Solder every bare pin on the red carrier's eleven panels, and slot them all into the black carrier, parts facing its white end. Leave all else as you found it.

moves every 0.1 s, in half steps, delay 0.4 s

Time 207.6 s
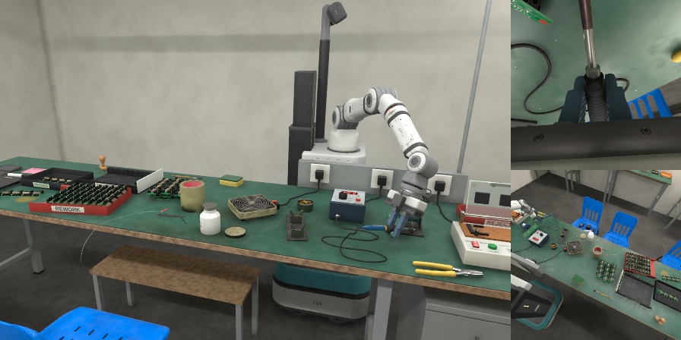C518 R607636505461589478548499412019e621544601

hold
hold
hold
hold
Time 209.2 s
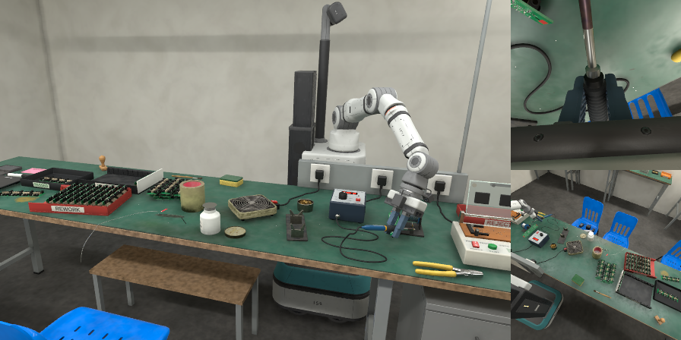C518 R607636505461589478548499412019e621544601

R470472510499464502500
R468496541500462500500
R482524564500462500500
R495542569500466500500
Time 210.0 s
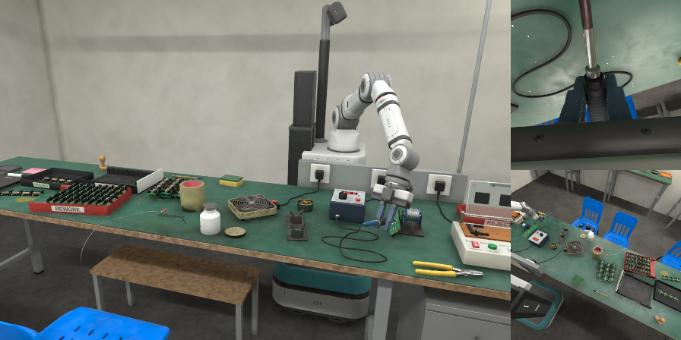C518 R601634511469589466573500432019e615529607

R503504497500498500500
hold
hold
hold
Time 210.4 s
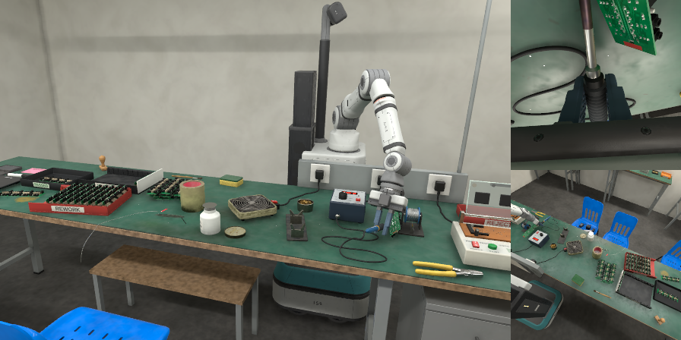C518 R603642516472589464579500439019e615528608

hold
hold
hold
hold
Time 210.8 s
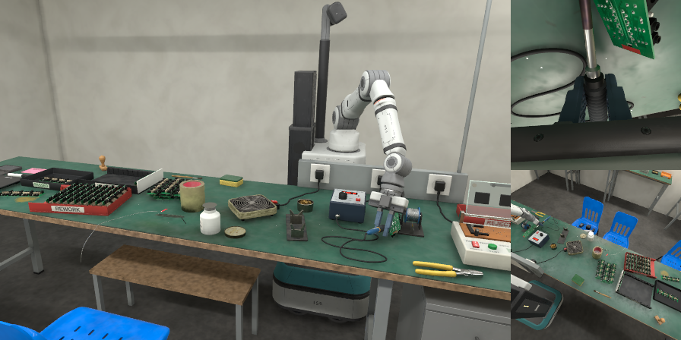C518 R603642516473589464580500440019e615529607

hold
hold
hold
hold
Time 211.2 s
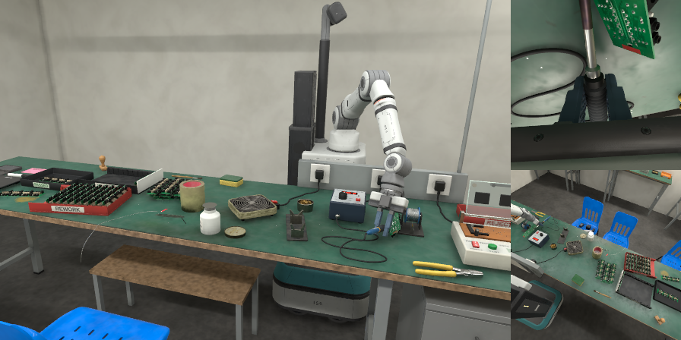C518 R603642516473589464580500440019e615529607

hold
hold
hold
hold
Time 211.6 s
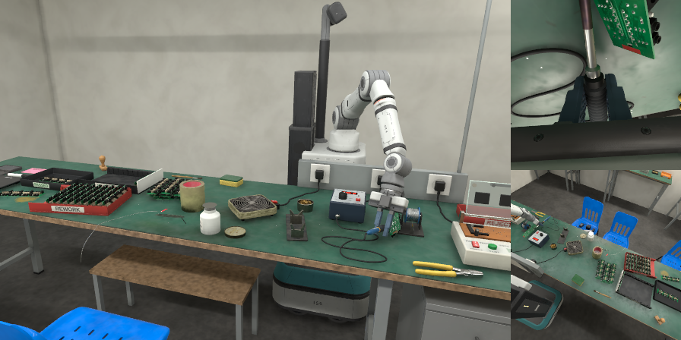C518 R603642516473589464580500440019e615529607

hold
hold
hold
hold
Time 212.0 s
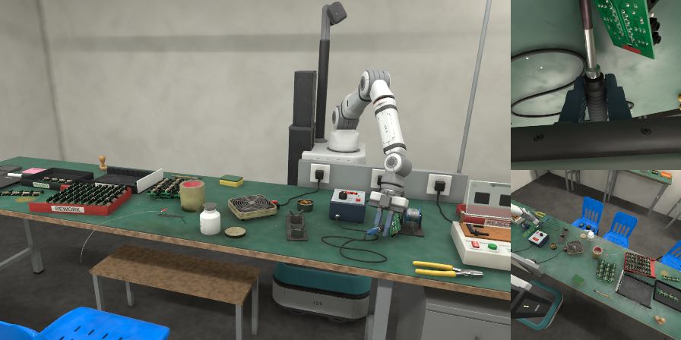C518 R603642516473589464580500440019e615529607

hold
hold
hold
hold
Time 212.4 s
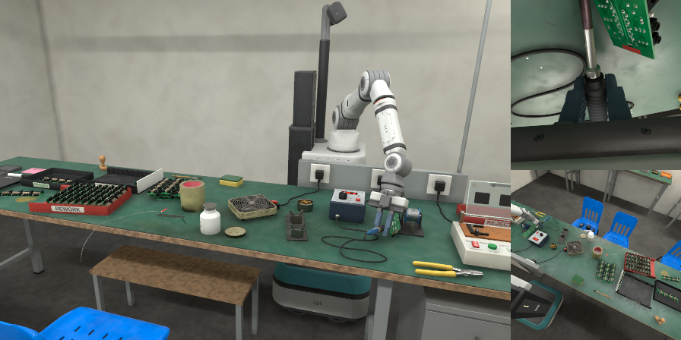C518 R603642516473589464580500440019e615529607

hold
hold
hold
hold
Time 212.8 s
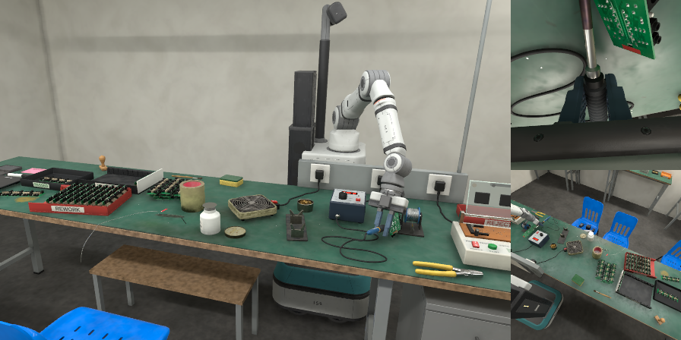C518 R603642516473589464580500440019e615529607

R499498502
R495488509502498499500
R490478520505492497500
R493484531512482495500
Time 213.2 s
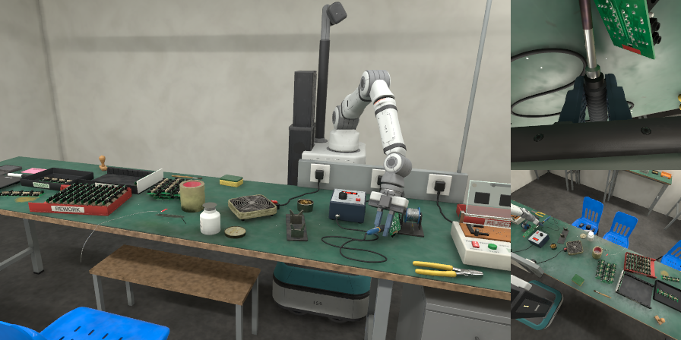C518 R603642516473589464580500440019e615529607

R503500542517474492500
R508510546519472491500
R508510546520472489500
R507510543520472489500
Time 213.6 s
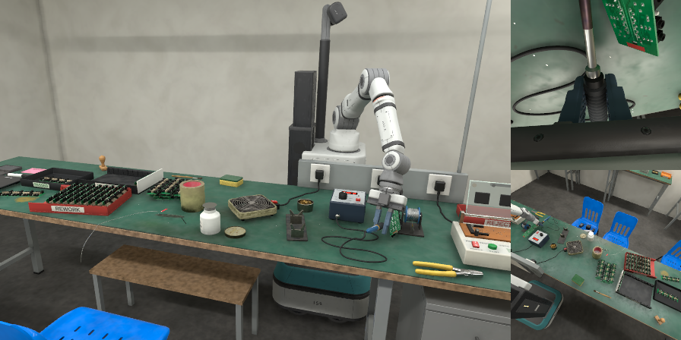C518 R602640518475590465581500442019e614526609

R506508537517476492500
R504504524510486494500
hold
hold
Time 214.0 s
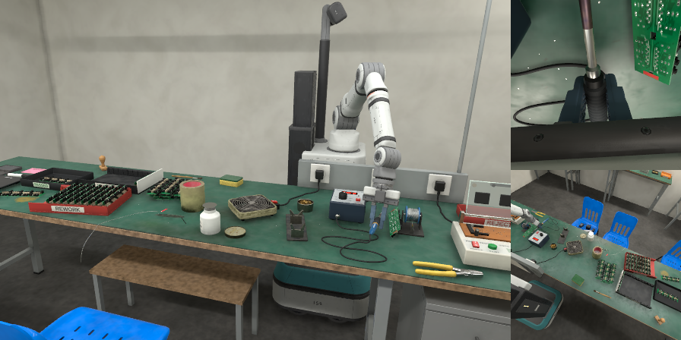C518 R603641528487595473591501459019e611522611

hold
hold
hold
hold
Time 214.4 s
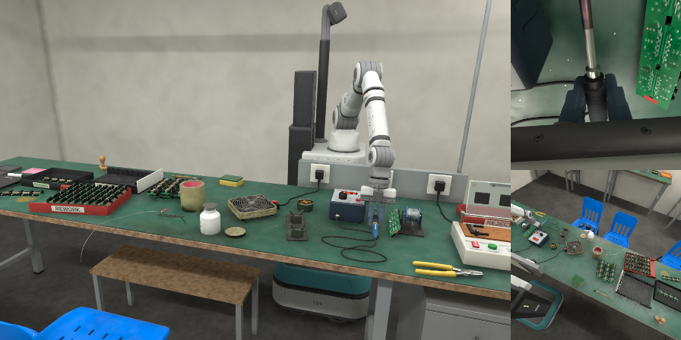C518 R604642533494598480595499470019e609521612

hold
hold
hold
hold
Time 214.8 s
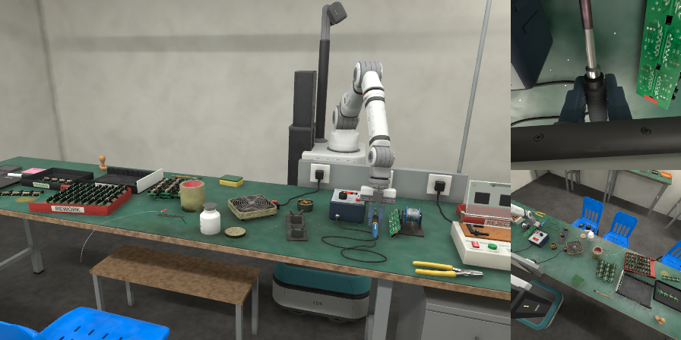C518 R604642533494598480595500470019e609521612

hold
hold
hold
hold
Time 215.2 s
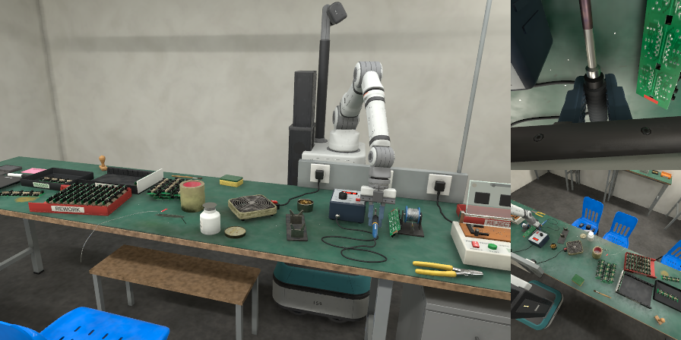C518 R604642533494598480595500470019e609521612

hold
hold
hold
hold
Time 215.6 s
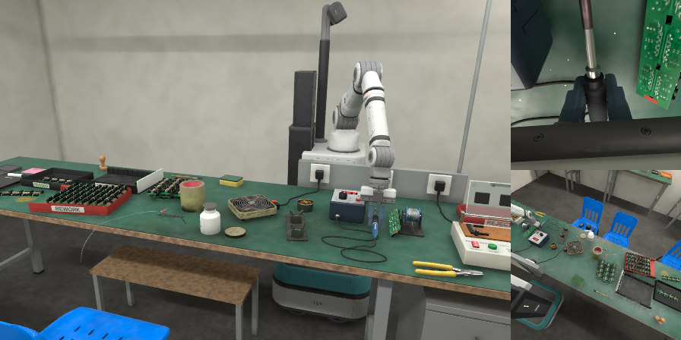C518 R604642533494598480595500470019e609521612

hold
hold
hold
hold
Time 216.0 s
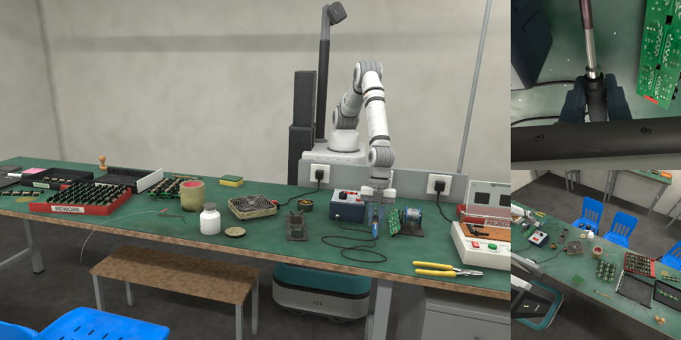C518 R604642533494598480595500470019e609521612

hold
hold
R496490478497510503500
R491480456492522506500
